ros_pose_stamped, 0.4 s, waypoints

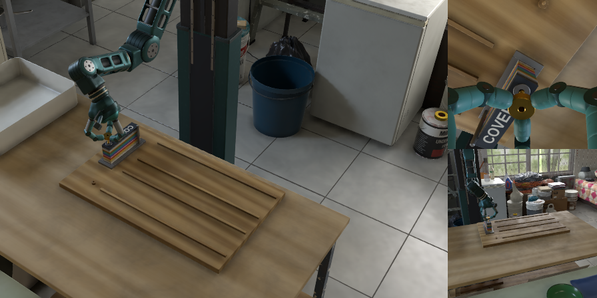R 540 5 119, -1 0 -100, -8 -100 0, 23, tips 0 -20 135, 17 10 136, -17 10 136. Base. Camera 1698 1014 1326, -69 -35 -64, -48 88 3
pose: {position: {x: 0.5402, y: 0.0049, z: 0.1191}, orientation: {x: 0.999, y: -0.041, z: -0.006, w: 0.002}}
gripper: {position: 0.0227}
thumb: {thumb_x: 0.0000, thumb_y: -0.0204, thumb_z: 0.1354}
index: {index_x: 0.0165, index_y: 0.0095, index_z: 0.1357}
middle: {middle_x: -0.0169, middle_y: 0.0098, middle_z: 0.1355}
base: {forward: 0.0000, left: 0.0000, turn_left: 0.000}

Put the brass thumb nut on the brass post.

pose: {position: {x: 0.5396, y: 0.0048, z: 0.1099}, orientation: {x: 0.999, y: -0.041, z: -0.005, w: 0.002}}
gripper: {position: 0.0077}
thumb: {thumb_x: 0.0000, thumb_y: -0.0176, thumb_z: 0.1337}
index: {index_x: 0.0128, index_y: 0.0077, index_z: 0.1338}
middle: {middle_x: -0.0133, middle_y: 0.0080, middle_z: 0.1337}
